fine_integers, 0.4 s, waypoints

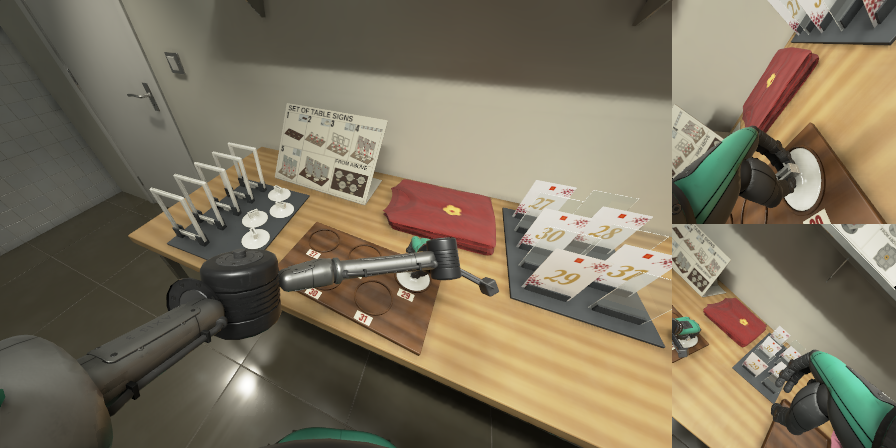R 239 -471 454, 1 0 -100, 98 -21 1, 22, tips 15 28 124, 24 65 125, 6 65 125, -10 40 66, -21 39 59. L 493 -174 44, 13 22 -97, -91 41 -3, 9, tips 15 -32 124, 24 -55 126, 5 -56 125, -10 -43 56, -22 -42 50. Base. Head 4 41. Camera 98 6 566, 73 6 -68, 8 -100 0
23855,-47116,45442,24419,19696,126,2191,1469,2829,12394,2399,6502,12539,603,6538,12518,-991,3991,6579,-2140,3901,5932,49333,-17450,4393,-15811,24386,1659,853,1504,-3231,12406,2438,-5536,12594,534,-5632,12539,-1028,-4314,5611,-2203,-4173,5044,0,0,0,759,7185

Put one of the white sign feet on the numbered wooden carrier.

23969,-47109,45385,24433,19710,54,2216,1473,2808,12397,2418,6498,12555,601,6557,12525,-994,3996,6580,-2082,3891,5878,49333,-17450,4593,-15772,24370,1753,1120,1509,-3132,12400,2439,-5637,12595,535,-5825,12563,-1060,-4252,5597,-2150,-4134,5060,-11,-24,3,759,7185
